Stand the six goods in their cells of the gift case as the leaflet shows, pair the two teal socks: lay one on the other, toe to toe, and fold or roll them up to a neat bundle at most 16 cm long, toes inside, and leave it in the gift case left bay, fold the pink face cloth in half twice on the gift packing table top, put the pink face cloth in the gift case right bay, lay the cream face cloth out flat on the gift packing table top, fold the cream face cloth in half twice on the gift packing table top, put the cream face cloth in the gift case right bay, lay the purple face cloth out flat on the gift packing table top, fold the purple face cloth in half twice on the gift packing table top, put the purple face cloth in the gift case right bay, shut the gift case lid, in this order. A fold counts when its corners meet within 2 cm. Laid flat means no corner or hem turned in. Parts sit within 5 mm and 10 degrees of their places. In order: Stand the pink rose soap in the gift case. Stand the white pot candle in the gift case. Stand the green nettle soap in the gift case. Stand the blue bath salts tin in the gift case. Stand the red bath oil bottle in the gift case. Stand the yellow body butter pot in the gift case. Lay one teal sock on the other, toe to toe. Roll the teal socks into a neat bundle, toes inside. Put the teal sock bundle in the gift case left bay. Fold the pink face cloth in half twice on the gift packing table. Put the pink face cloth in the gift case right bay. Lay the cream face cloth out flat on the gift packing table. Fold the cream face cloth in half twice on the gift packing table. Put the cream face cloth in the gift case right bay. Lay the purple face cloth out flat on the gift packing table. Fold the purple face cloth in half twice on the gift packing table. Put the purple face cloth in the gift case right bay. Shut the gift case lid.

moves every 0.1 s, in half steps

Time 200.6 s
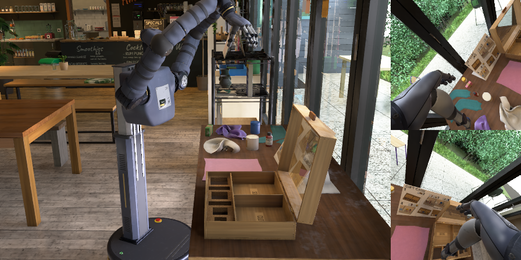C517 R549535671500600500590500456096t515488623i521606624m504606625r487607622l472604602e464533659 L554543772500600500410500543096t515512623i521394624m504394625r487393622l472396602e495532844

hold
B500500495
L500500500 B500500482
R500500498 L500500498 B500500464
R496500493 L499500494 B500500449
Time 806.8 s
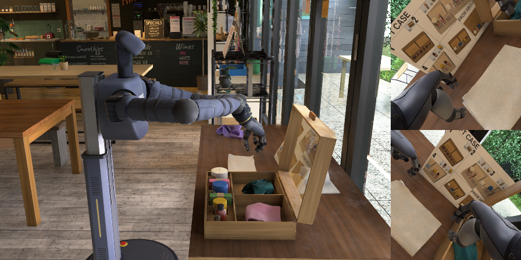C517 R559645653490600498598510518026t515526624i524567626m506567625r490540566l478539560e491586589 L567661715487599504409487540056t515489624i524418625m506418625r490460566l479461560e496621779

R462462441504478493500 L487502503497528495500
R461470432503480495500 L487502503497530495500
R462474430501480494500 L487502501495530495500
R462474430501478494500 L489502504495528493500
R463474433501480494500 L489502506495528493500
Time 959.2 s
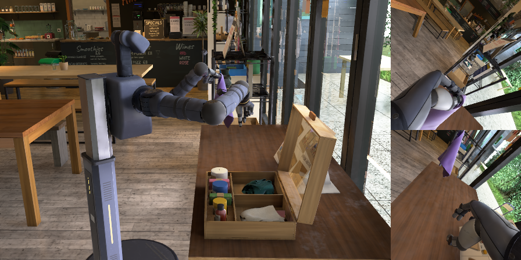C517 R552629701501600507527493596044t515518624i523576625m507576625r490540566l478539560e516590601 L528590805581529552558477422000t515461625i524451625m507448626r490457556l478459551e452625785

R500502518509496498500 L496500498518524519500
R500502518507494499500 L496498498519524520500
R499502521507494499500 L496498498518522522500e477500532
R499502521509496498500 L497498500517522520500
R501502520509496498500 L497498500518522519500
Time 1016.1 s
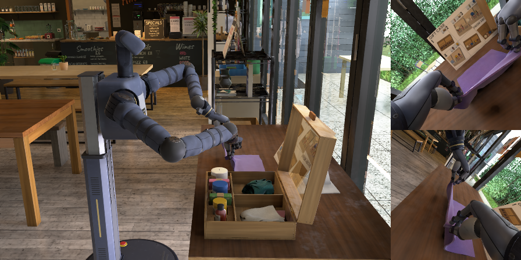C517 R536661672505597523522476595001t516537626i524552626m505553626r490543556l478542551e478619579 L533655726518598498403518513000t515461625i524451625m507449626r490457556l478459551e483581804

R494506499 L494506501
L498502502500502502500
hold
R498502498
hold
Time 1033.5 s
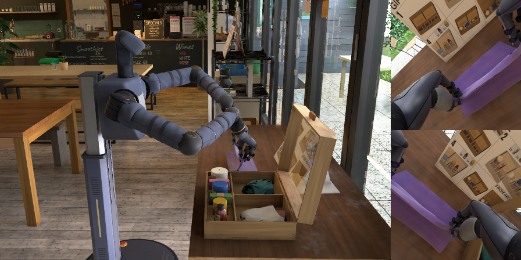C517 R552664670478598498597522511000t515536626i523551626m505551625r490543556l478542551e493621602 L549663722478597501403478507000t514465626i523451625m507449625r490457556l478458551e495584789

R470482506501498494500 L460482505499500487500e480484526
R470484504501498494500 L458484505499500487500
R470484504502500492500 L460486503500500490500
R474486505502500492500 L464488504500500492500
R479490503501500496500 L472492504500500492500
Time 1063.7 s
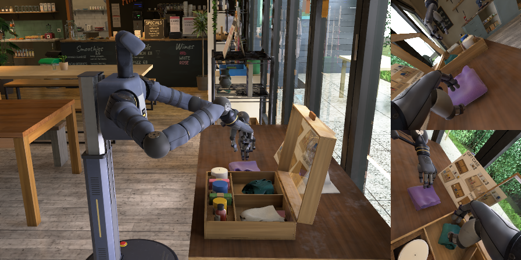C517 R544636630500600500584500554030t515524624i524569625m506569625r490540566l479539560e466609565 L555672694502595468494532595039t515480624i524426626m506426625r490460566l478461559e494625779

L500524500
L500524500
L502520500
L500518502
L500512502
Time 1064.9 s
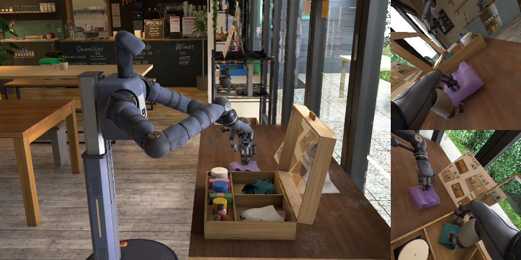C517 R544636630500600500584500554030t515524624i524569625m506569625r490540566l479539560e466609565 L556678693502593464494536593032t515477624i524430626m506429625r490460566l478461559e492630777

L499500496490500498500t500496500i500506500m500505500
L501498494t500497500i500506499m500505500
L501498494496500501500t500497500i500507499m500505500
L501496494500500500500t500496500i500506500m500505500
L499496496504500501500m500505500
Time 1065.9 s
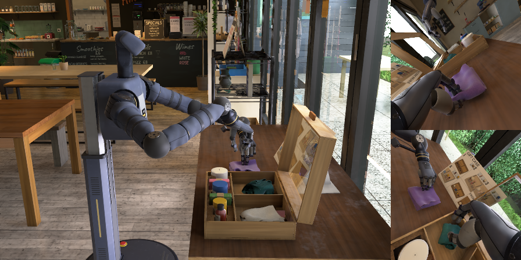C517 R544636630500600500584500554030t515524624i524569625m506569625r490540566l479539560e466609565 L556677690502594466494534594011t515470625i525445627m506442626r490460566l478461559e493629775

Lt500492499i499508498m500507499
Lt500496499i499508498m500507499
Li499504499m500507499
Lm500509498
Lt500485496i498505498m499506496r500499499
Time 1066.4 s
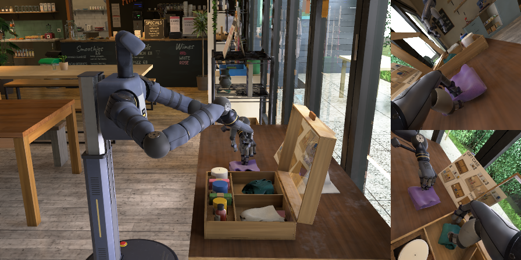C517 R544636630500600500584500554030t515524624i524569625m506569625r490540566l479539560e466609565 L556676690502594466494534594009t515472626i525449626m507447627r490460566l478461559e494629775

Lt501477494i497509497m498508495r500500497l501500498
Lt502471490i496511495m498510493
Li497510496r500500497l501499497
Lr500500497
Lr500500497l500500498
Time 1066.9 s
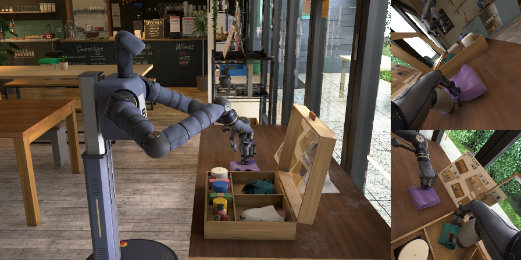C517 R544636630500600500584500554030t515524624i524569625m506569625r490540566l479539560e466609565 L556676690502594466494534594005t515469625i524450626m507447626r490460562l479460556e494629775

Lt502474491r500500497l500500498
R498498500 L498498500r500500497l500500498
R495498495 L499494496t502473491m499512494l500499498
R489496487 L500486492r500499498l500499498e506484501
R480494477 L501476488502500500500m498512494l500499498e510478500
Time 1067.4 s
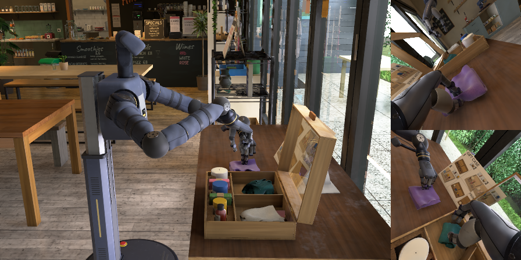C517 R543635629500600500584500554030t515524624i524569625m506569625r490540566l479539560e465609564 L556675689502594466494534594005t516469626i525450626m509448626r490460558l479459553e494628775

R472490469 L500466484504500501500i496512495r500499498l500499498
R466488460 L501458476504500499500r499499499
R463486457 L500454471504500499500r499499499
R461486454 L501452469506500501500t502472490r499499499
R461486454 L501452469506500501500r500498499
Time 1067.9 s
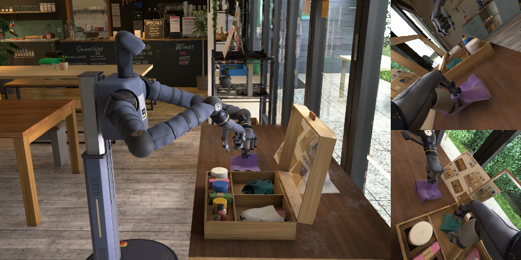C517 R534632618500600500584500554030t515524624i524569625m506569625r490540566l479539560e453605558 L556664683502595470494530595005t516469626i526451625m507447626r490458557l478458551e498621773

R461486454 L499452469506502499500
R463486457 L496454470506502499500
R467488462 L494452472506502501500
R474492470 L494452472504502501500e516462483
R482494480 L494452472504504499500
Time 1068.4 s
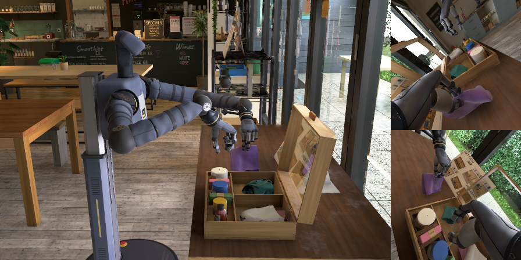C517 R524629607500600500584500554030t515524624i524569625m506569625r490540566l479539560e439599553 L555651675501597475495525597005t516469626i526451625m507448626r490457556l478458551e503612768

R489494487 L491452475
L489452475502504500500
L489450475502504500500
R500500500 L489450475504504501500
L489452477504504501500
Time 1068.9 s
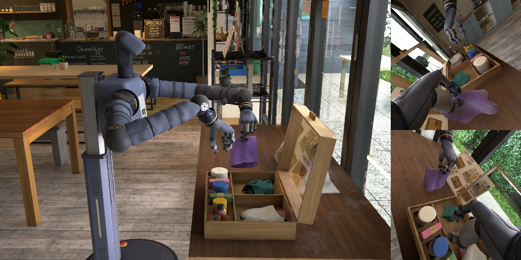C517 R523628606500600500584500554030t515524624i524569625m506569625r490540566l479539560e437598552 L553640669500597478498522597005t516470626i526451625m507448626r490457556l478458551e505604763

L486452479502504500500
L484450480502504498500
L482450480504504499500e505462485
L484452482504504501500e506460483
L485458486504504501500
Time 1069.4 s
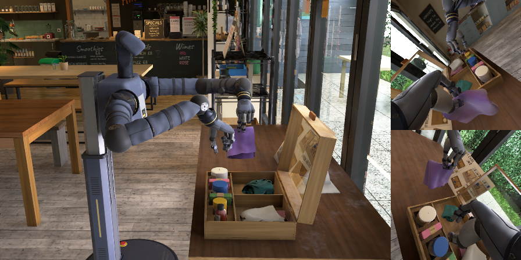C517 R523628606500600500584500554030t515524624i524569625m506569625r490540566l479539560e437599552 L548625663499598481502519598005t516470626i526451625m507448626r490457556l478458551e507595759

L486466489
L492476492500502500500
L495484497
hold
hold
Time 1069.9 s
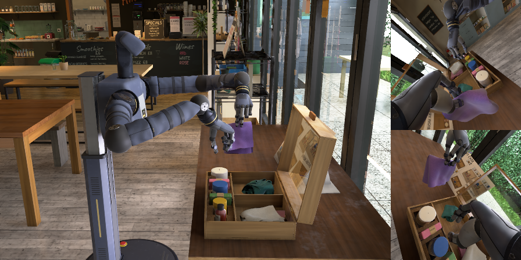C517 R523628606500600500584500554030t515524624i524569625m506569625r490540566l479539560e437599552 L546619661499598482503518598005t516470626i526451625m507448626r490457556l478458551e507592758

L500500500
hold
hold
hold
hold
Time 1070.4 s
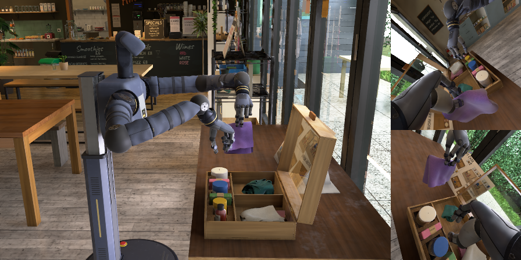C517 R523628606500600500584500554030t515524624i524569625m506569625r490540566l479539560e437599552 L546619661499598482503518598005t516470626i526451625m507448626r490457556l478458551e507592758

R498500502
hold
hold
hold
hold
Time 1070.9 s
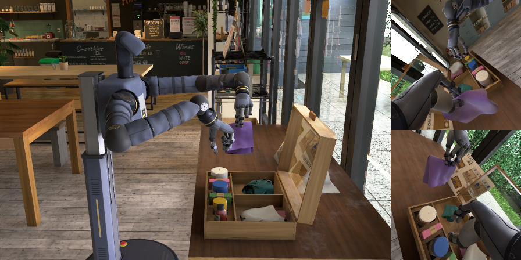C517 R523628606500600500584500554030t515524624i524569625m506569625r490540566l479539560e437599552 L546619661499598482503518598005t516470626i526451625m507448626r490457556l478458551e507592758

hold
hold
B500500499
R498498498 L500500502 B500500498
B500500497
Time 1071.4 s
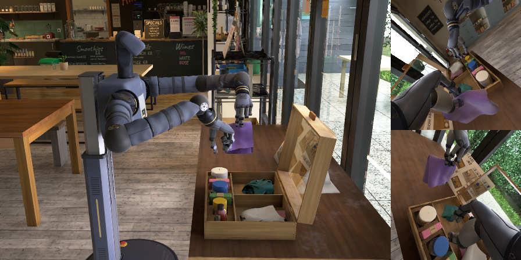C517 R522628605500600500584500554030t515524624i524569625m506569625r490540566l479539560e436599552 L546619661499598482504518598005t516470626i526451625m507448626r490457556l478458551e507592757

R497500495 L501500504 B500500496
L501500506 B500500495
R497500497500502500500 L500500508502498500500 B500500494
R497500497 L500498508 B500500493
R496500497 L502498511500498500500 B500500492
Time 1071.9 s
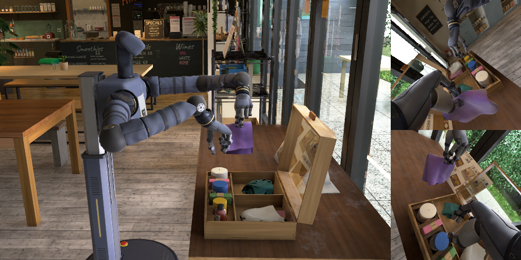C517 R520628602500600500586500552030t515524624i524569625m506569625r490540566l479539560e432598551 L546619660499599483505517598005t516470626i526451625m507448626r490457556l478458551e508592757

R496500497 L502500513 B500500492
L503500515500496500500 B500500491
R498498498 L505500517 B500500490
R496498497 L503498517500496500500 B500500489
R497500495500502500500 L503500519500496500500 B500500489
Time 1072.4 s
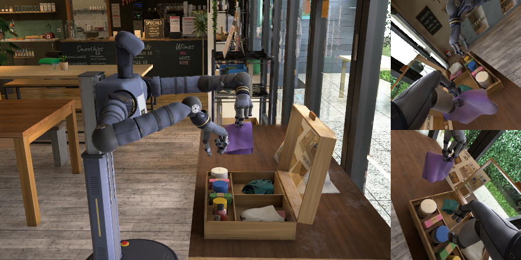C517 R516628597500600500587500549030t515524624i524569625m506569625r490540566l479539560e426598550 L546619659499598482505518598005t516470626i526451625m507448626r490457556l478458551e510592757

L505500521500496500500 B500500488
R496500497 L505500523500496500500 B500500487
R496500497 L503498523500496500500 B500500486
R496500497 L505498525500496500500 B500500485
R496500498500502500500 L505498527500496500500 B500500484
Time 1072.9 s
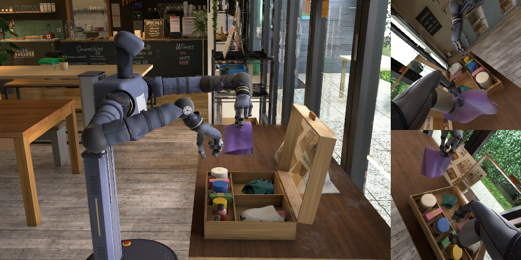C517 R511628591500600500590500543030t515524624i524569625m506569625r490540566l479539560e418597549 L545619658499598482506518598005t516470626i526451625m507448626r490457556l478458551e513593757

L505500529500494500500e495492528 B500500483
R498500498 L505500531500494500500 B500500483
L507498533500494500500 B500500483
R498500498 L507500535502492500500 B500500482
R498498498 L506500534502492500500 B500500481
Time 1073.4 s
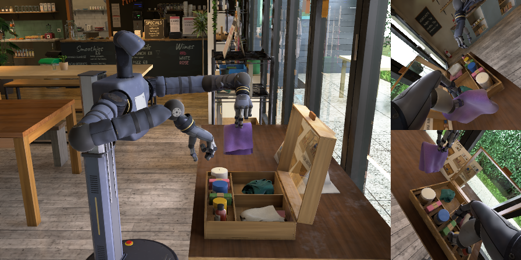C517 R503628584500600500593500537030t515524624i524569625m506569625r490540566l479539560e408596549 L545619657499598483506517598005t516470626i526451625m507448626r490457556l478458551e516592758

R496498498 L506500534500494500500 B500500480
L507500536500494500500 B500500480
R498500500 L507500538500492500500 B500500479
R498500500500502500500 L508500540500492500500 B500500479
R498500498 L509498540500492500500 B500500478
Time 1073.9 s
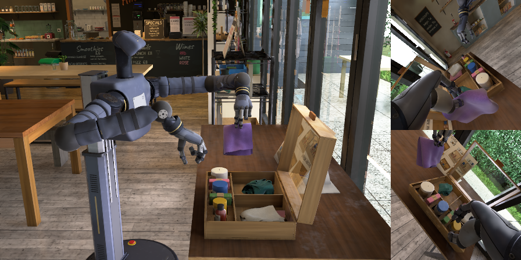C517 R494628576500600500596500528030t515524624i524569625m506569625r490540566l479539560e396596549 L545620656499598482507518598005t516470626i526451625m507448626r490457556l478458551e519593759

R498500498 L509498540500492500500e489494536 B500500478
L508500542500492500500 B500500478
R498500500 L509500544500492500500 B500500477
R498500500 L510500543500492502500 B500500476
R496500498 L510500543500492502500 B500500476
